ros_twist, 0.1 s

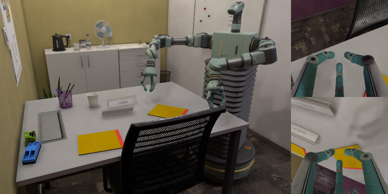R 636 -321 113, 37 22 -90, -70 70 -12, 30, tips 0 -23 147, 20 12 147, -19 11 146. L 656 147 112, 44 28 -86, 87 -38 32, 30, tips 0 23 147, 20 -11 147, -20 -12 146. Base. Camera 1808 582 625, -73 -58 -36, -62 78 0

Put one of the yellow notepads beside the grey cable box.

right_twist: {linear: {x: 0.066, y: 0.069, z: 0.008}, angular: {x: -0.10, y: -0.09, z: 0.70}}
right_gripper: {position: 0.030}
right_thumb: {thumb_x: 0.000, thumb_y: 0.000, thumb_z: 0.000}
right_index: {index_x: 0.000, index_y: 0.000, index_z: 0.000}
right_middle: {middle_x: 0.000, middle_y: 0.000, middle_z: 0.000}
left_twist: {linear: {x: -0.020, y: -0.188, z: 0.009}, angular: {x: 0.07, y: 0.08, z: -0.22}}
left_gripper: {position: 0.030}
left_thumb: {thumb_x: 0.000, thumb_y: 0.000, thumb_z: 0.000}
left_index: {index_x: 0.000, index_y: 0.000, index_z: 0.000}
left_middle: {middle_x: 0.000, middle_y: 0.000, middle_z: 0.000}
cmd_vel: {linear: {x: 0.000, y: 0.000}, angular: {z: 0.00}}
